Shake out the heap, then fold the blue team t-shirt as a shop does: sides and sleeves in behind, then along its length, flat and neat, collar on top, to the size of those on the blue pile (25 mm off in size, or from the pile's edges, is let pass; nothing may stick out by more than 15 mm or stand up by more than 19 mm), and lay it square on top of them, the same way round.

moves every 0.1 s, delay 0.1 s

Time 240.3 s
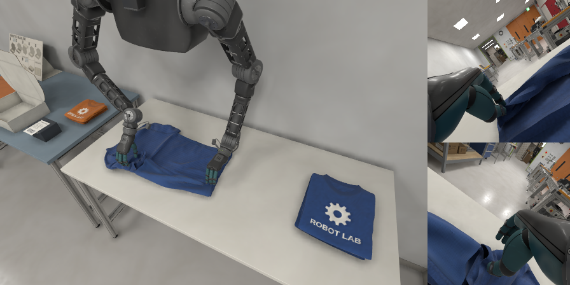C544 R395719447500600500460500408048t515516624i521578625m504578625r488579621e350615514 L494727424477586455540550577000t517460624i521447626m502453625r487453622e533612477

R502521499
R502517500e508506492
R500510500
hold
hold
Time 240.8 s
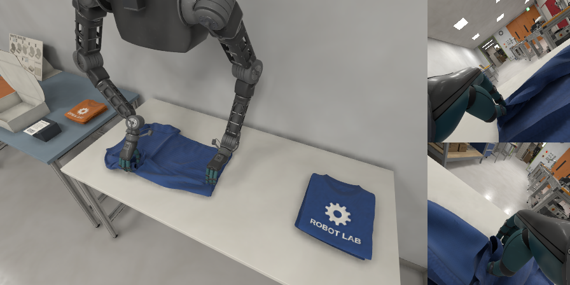C544 R396727446500600500460500408048t515516624i521578625m504578625r488579621e354618512 L494727424477586455540550576000t517460624i521447626m502453625r487453622e533612477

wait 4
Rt500506500i500495500m500495500r500495500
hold
Rt500506500i500495500
Rt500504500i500495500m500496500r500496500
Rt500504500m500496500r500496500
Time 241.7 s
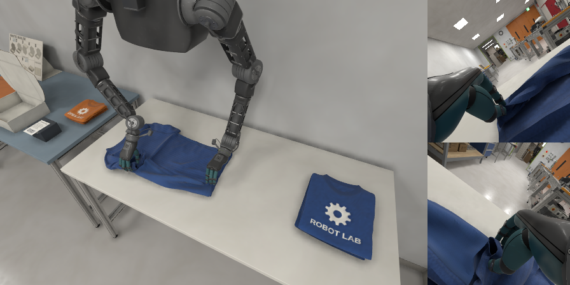C544 R396727446500600500460500408037t515521624i521573625m504573625r488574621e354618512 L494727424477586455540550577000t517460624i521447626m502453625r487453622e533612477

Rt500504500i500495500m500496500r500496500
Rt500504500i500495500m500496500r500496500
Rt500504500i500495500m500496500r500496500
Rt500504500i500495500m500496500r500496500
Rt500505500i500495500m500496500r500496500
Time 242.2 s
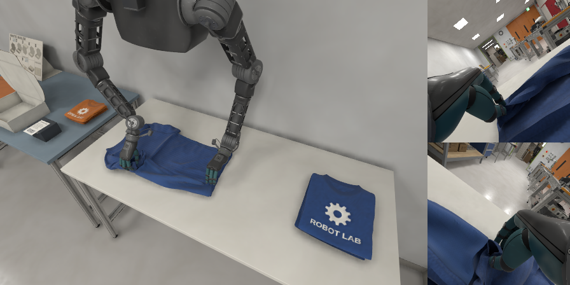C544 R396727446500600500460500408025t515527625i521566625m504567625r488568621e353618512 L494727424477586455540550576000t517460624i521447626m502453625r487453622e533612477

Rt500505500i500495500m500496500r500496500
Rt500505500i500495500m500495500r500496500
Rt500505500i500495500m500495500r500496500
Rt500505500i500495500m500495500r500496500
Rt500505500i500495500m500495500r500496500
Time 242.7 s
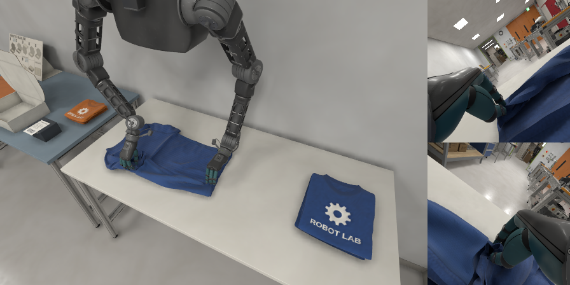C544 R396727446500600500460500408009t515535625i521557626m504559625r488561621e353618512 L494727424477586455540550577000t517460624i521447626m502453625r487453622e533612477

Rt500505500i500494500m500495500r500496500
Rt500505500i500494500m500495500r500496500
Rt500506500i500493499m500495500r500496500
Rt500508499m500495500r500496500
Rt500504499m500494500r500496500
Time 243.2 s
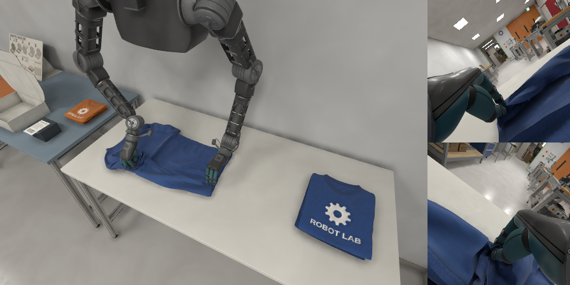C544 R396727446500600500460500408000t515538626i521552626m504553626r488555621e354618512 L494727424477586455540550577000t517460624i521447626m502453625r487453622e533612477

Rt501511496i499493497m500497498r500493500
Rt502525490i498485494m501493496
Rt504538481i497478489m501490493
Rt505542477i498474487m501488493
hold
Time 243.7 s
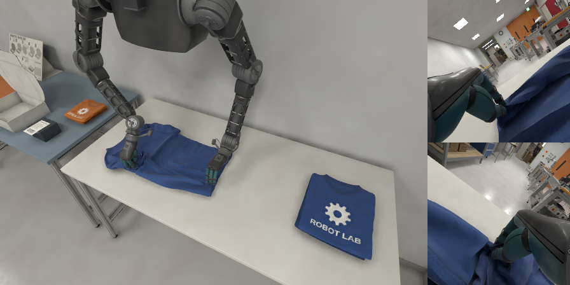C544 R396727446500600500460500408000t515540625i521552626m504551625r488547621e354618512 L494727424477586455540550577000t517460624i521447626m502453625r487453622e533612477

hold
Rt505539478i497474487
hold
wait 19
R498489501 L499493498
R495478502 L498486496
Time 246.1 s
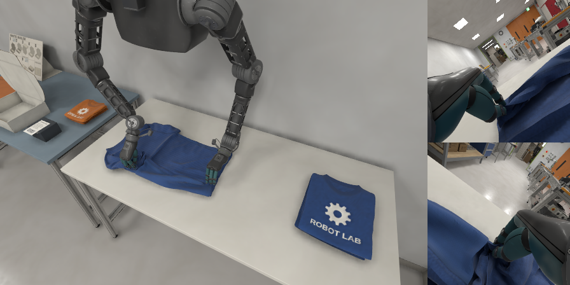C544 R396725446500600500460500408000t514542625i522552626m504551625r488547621e352617512 L494726424476586455540550576000t517460624i521447626m502453625r487453622e534611478

R493474502 L497483496
R494476502 L497484495
R497484501 L499490496
L500496499
hold
